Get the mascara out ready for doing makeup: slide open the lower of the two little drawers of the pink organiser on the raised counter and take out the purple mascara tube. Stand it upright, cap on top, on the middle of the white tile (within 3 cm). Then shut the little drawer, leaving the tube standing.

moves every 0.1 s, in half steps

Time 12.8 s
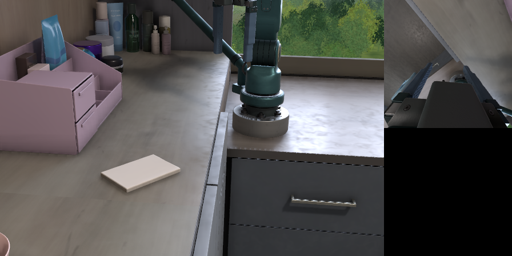C522 R521559497500600500438500578080

hold
R487504488499504506500
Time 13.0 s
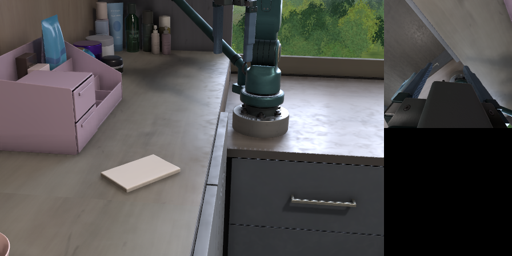C522 R521559497500600500438500578080

R466512472497512515500
R443520452495520526500
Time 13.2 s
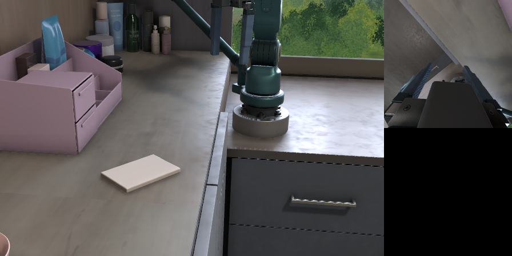C522 R519560496497600499440499580080

R427524442494526532500
R418526437495528534500
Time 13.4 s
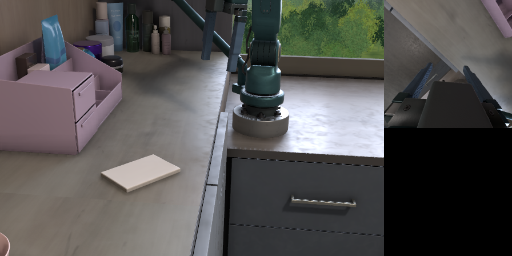C522 R512563490486599498448494585080

R413526436493530536500
R413526436493530536500
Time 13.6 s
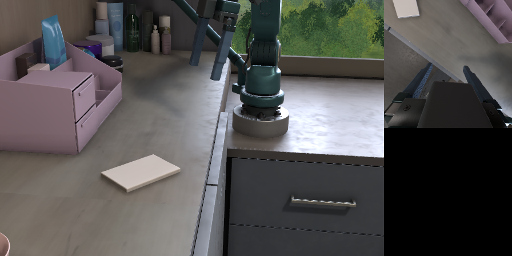C522 R506565486478598498454491588080

R414526438492530538500
R414526438492528538500
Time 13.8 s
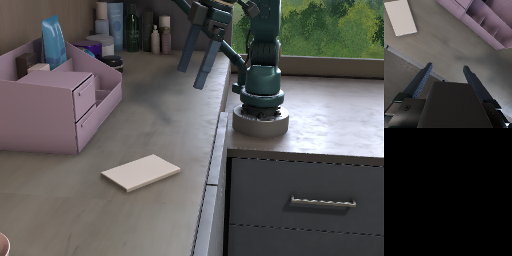C522 R497567479465594499466488593080

R414528440490528539500
R415528442490528539500
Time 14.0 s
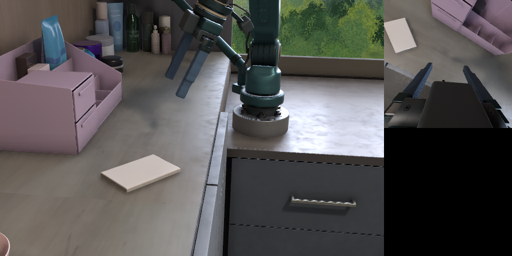C522 R490570474455589500475487596080

R415530446490528539500
R416532450488526539500
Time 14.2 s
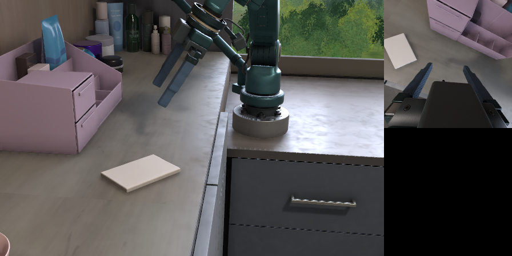C522 R485572471447585502482487598080

R417534452488526539500
R417534456486524540500
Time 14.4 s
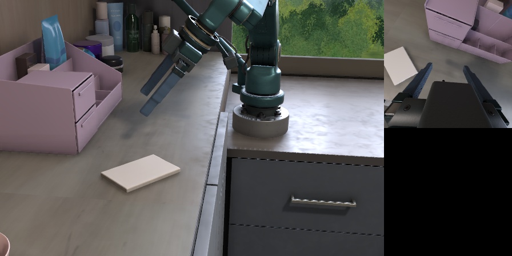C522 R476575465436577504494489599080

R418536460486524540500
R424536467486522540500
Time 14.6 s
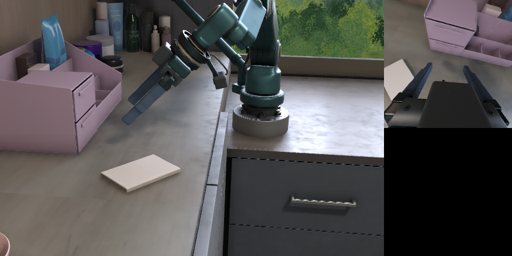C522 R469579462428569506502493600080

R429536474487520537500
R447526482490516529500
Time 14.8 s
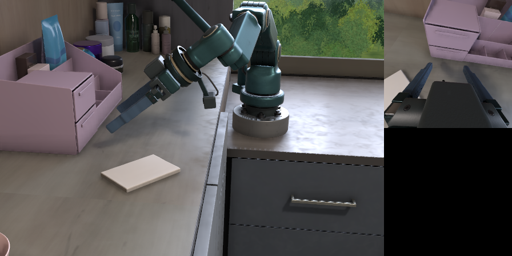C522 R464581460423563508507496600080

R469516490493508518500
hold
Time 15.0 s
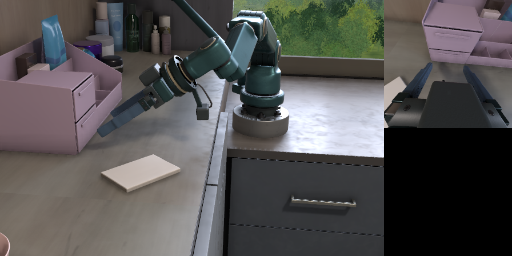C522 R461583459419558509511500599080

R498500498498500502500
hold
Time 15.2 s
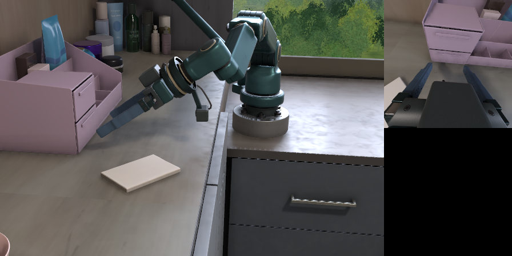C522 R461583459419557509511500599080

hold
R496500501
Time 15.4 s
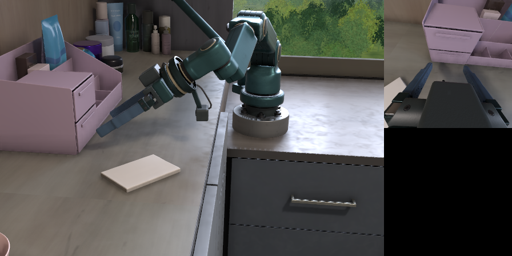C522 R461583459419557509511500599080

R484500503
R471500506500502500500
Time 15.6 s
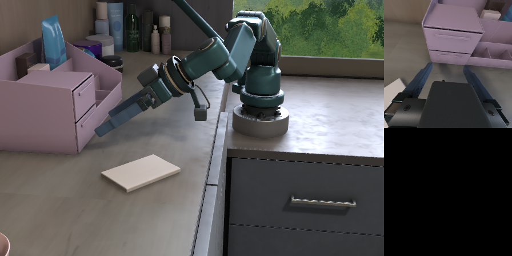C522 R459583459419557509511500599080

R462500506
R462500506
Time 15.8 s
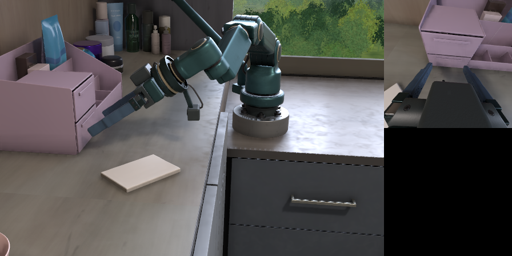C522 R456583460419558510512500599080

R470500504
R478500504
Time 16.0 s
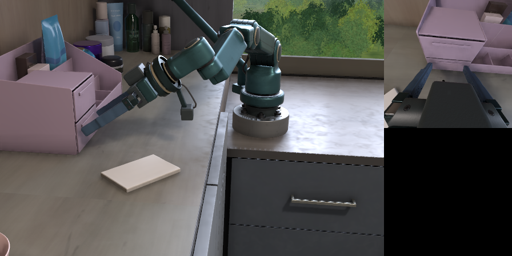C522 R454583460419558510512500599080

R488500500
hold
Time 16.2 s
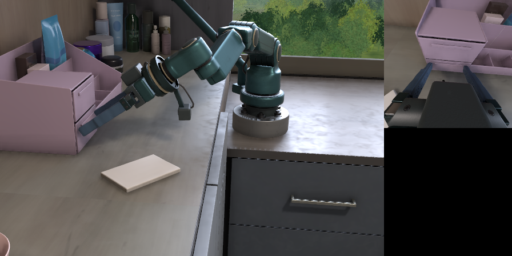C522 R452583460419558510512500599080

hold
R498500500
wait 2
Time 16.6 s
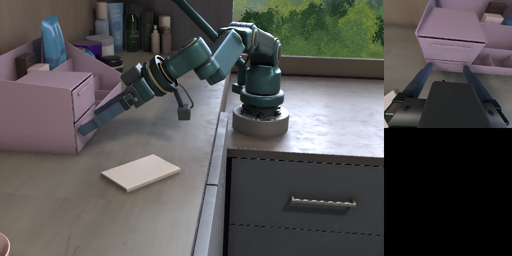C522 R452583461419557510512500599080

R498500500500500500487
hold
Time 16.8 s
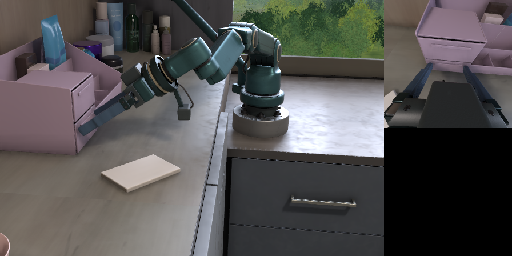C522 R452583461419557510512500599070

hold
hold
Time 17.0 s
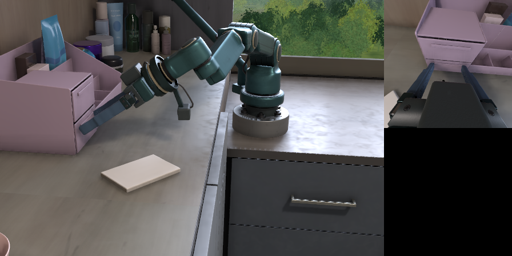C522 R452583461419557510512500599070

R500500500500498500496
R508500498
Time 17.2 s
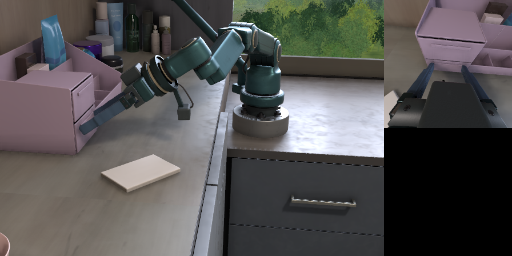C522 R452583461419557510512500599070

R518502498
R534502495
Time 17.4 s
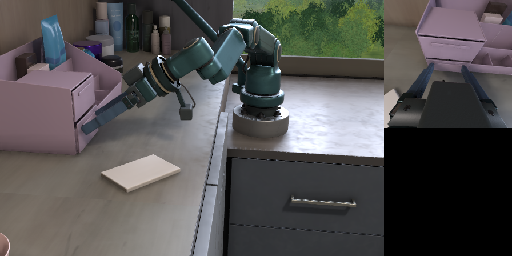C522 R454583461419557510512500599070

R544502493
R551502492
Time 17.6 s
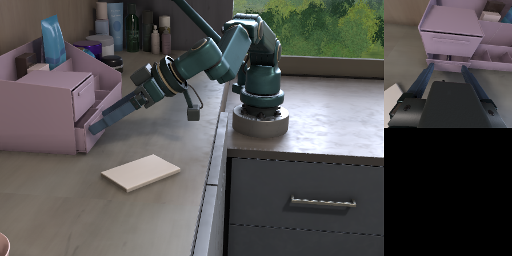C522 R458583460418557510512500599070

R553502491
R555502491
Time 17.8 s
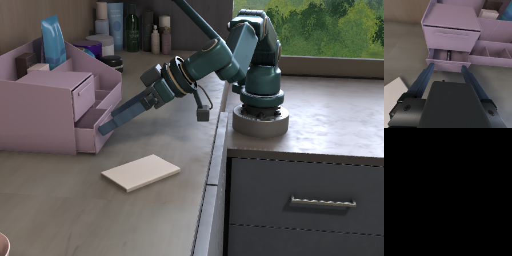C522 R462583460418557510512500599070

R556502493
R554502493
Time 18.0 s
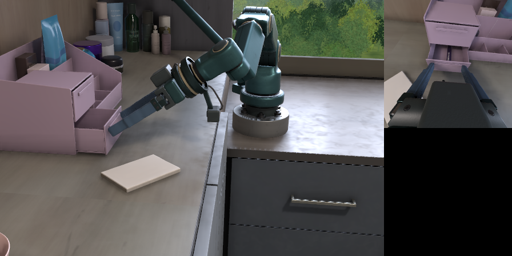C522 R466583459418557510512500599070

R552502493
R544502493
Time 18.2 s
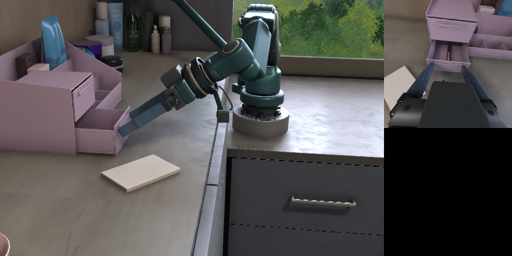C522 R471583458418557510512500599070

R534502495
R520502496
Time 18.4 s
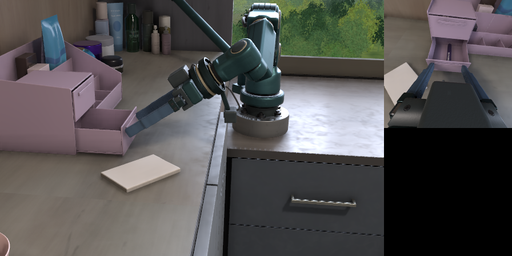C522 R474583458418557510512500599070

R510502498
hold
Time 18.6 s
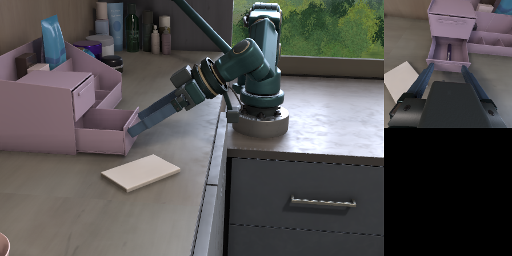C522 R474583458418557510512500599070

hold
hold
R500502500500500500510
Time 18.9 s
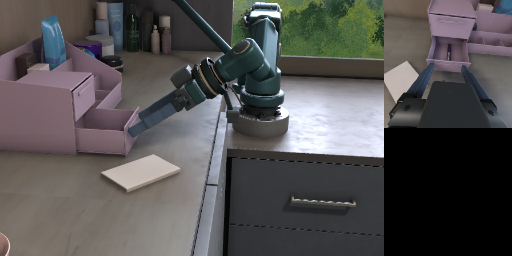C522 R474583458418557510512500599070

hold
hold
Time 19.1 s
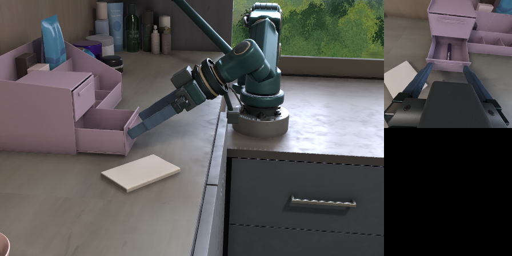C522 R475583458418557510512500599080

hold
R502494498
R508488498
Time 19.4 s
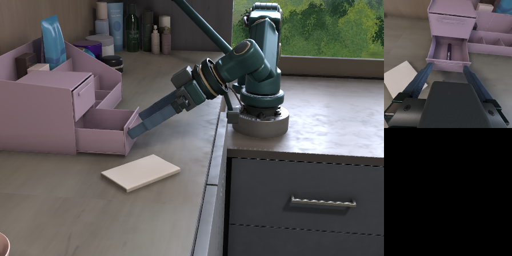C522 R475583458418557510512500599080

R510476498501498496500
R504462499502496491500
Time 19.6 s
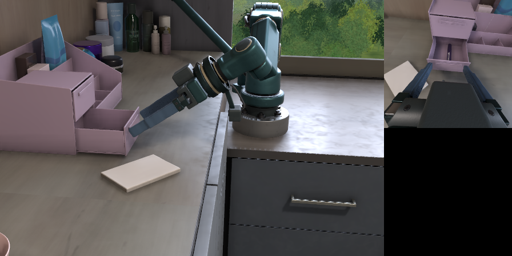C522 R476581458419557510512500599080

R492458500501492484500
R476466503501486473500
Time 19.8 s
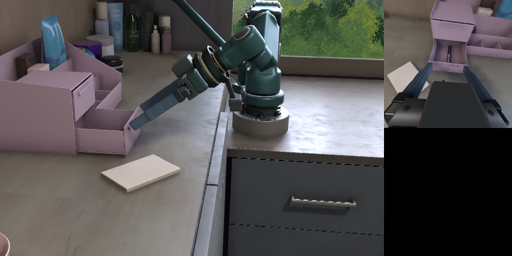C522 R475578458421561508510499600080

R467478507501480465500
R461488508500474461500
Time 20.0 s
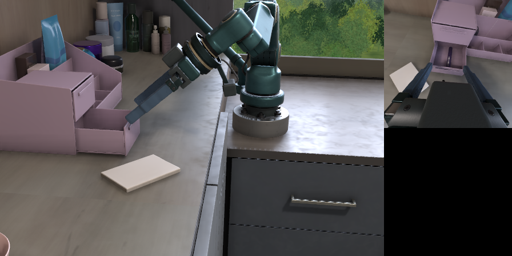C522 R473575458427568505504498600080

R462496514500472461500
R462502522498472462500
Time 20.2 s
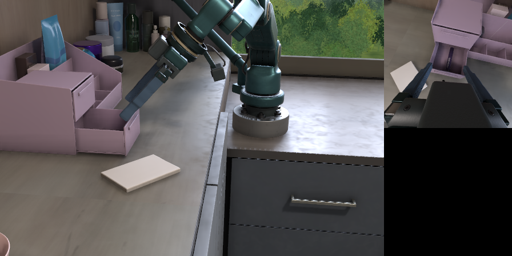C522 R470575459433574500498498600080

R470502523499478467500
R482502514500486480500
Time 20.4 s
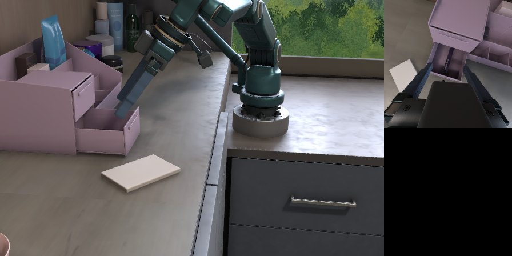C522 R466575461444583494488500599080

hold
hold
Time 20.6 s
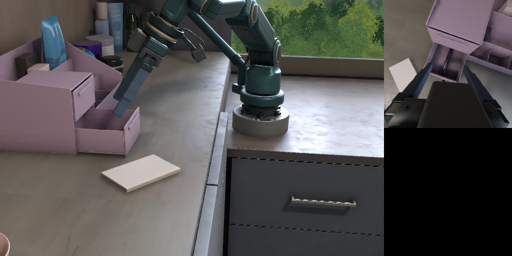C522 R465575462448585492486500599080

hold
hold
R489516498500500500460
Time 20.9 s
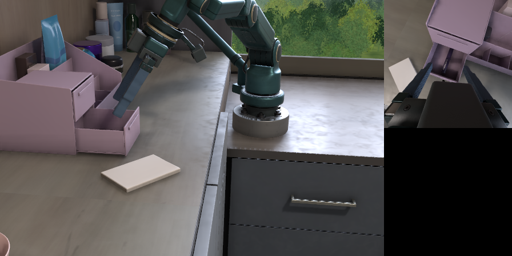C522 R465575462448585493486500599080

R481532496500500500460
R471548496500500500460
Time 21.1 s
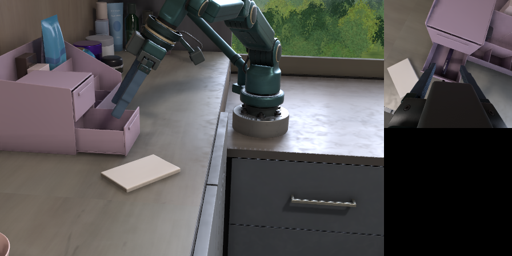C522 R464577462448585493485500599047

R468554494500500500489
R466554495
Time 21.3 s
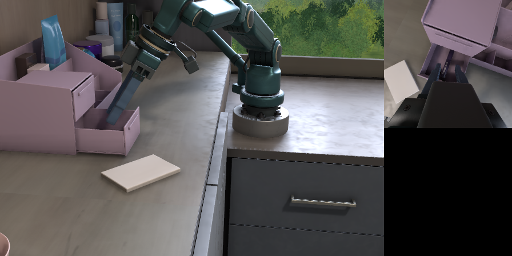C522 R461582461448585493486500599036

R470550494
R475538497
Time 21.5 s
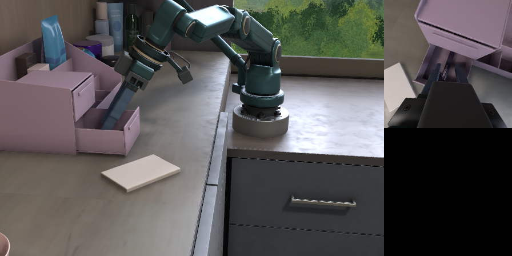C522 R459586461448585493486500599036

R483528497
R489516498
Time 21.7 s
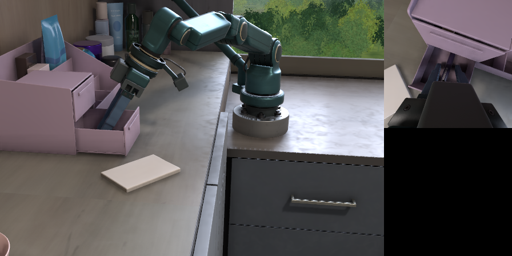C522 R457589461448585493486500599036

hold
hold
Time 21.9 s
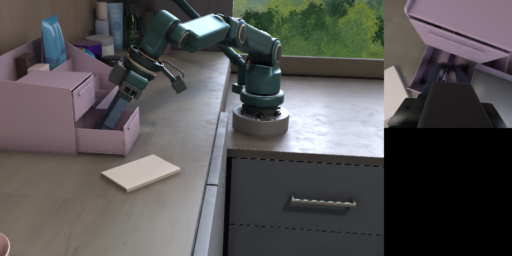C522 R456590460448585492485500599036

hold
R500502500500502500497
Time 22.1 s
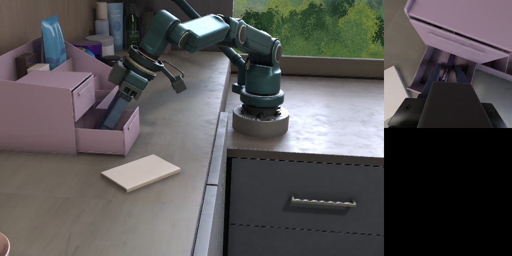C522 R456590460448585492485500599036

hold
R500502500500500500497
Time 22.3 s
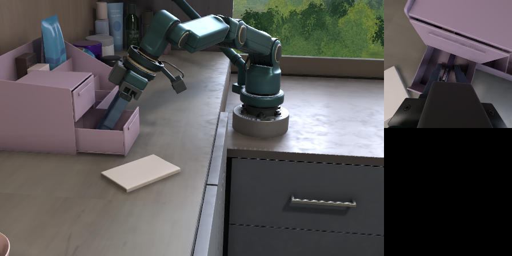C522 R456590460448585492486500599033

hold
R500502502500500500497
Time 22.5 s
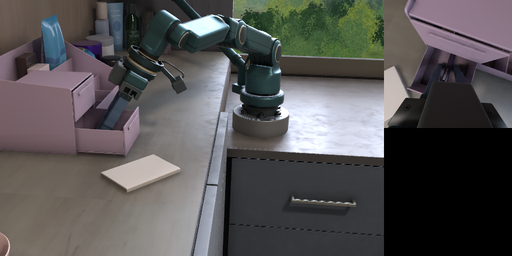C522 R456590460448585492486500599030

hold
R500502502500500500497
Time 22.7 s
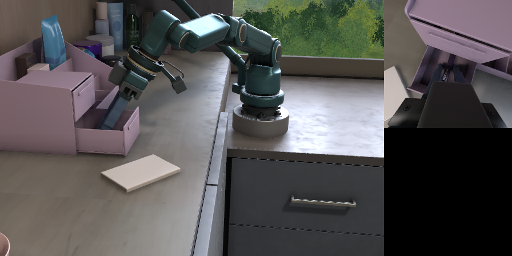C522 R456590460447585492486500599027

hold
R500502500500500500497
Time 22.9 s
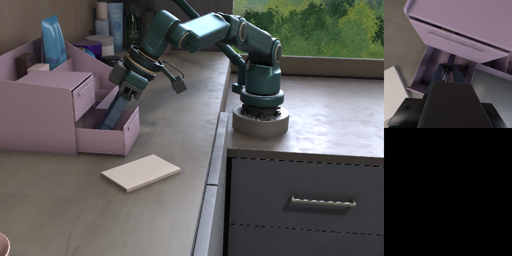C522 R456590460447585492486500599025

hold
R500502500500500500497
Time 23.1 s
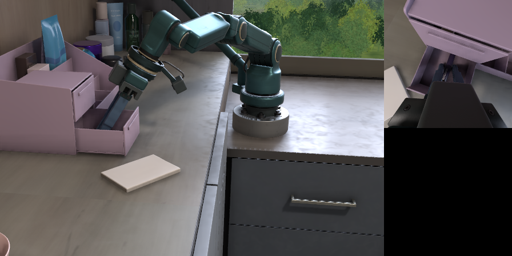C522 R456590461447585492486500599022

hold
R500502500500500500497
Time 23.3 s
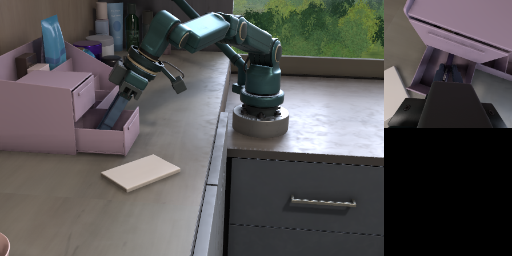C522 R456590461447585492486500599019

hold
R500502500500500500497
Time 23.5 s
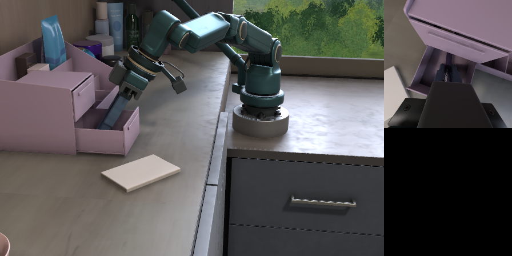C522 R456590461447585492486500599016

hold
hold
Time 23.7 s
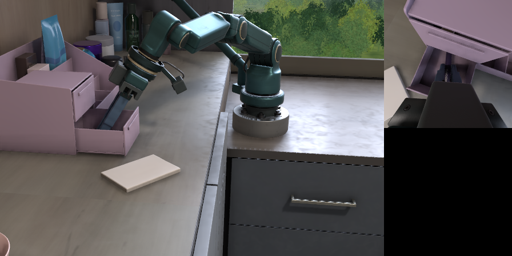C522 R456590461447584492486500599015

hold
R505496497496492491500
R507490496491482484500
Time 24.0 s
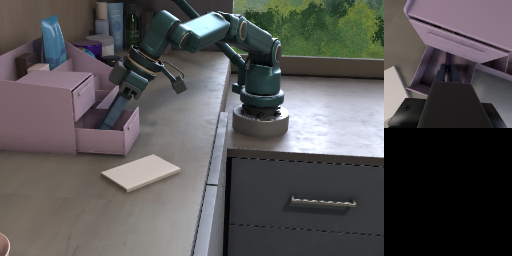C522 R456590460448585492485501599015

R508482498485474477500
R504476501483472477500
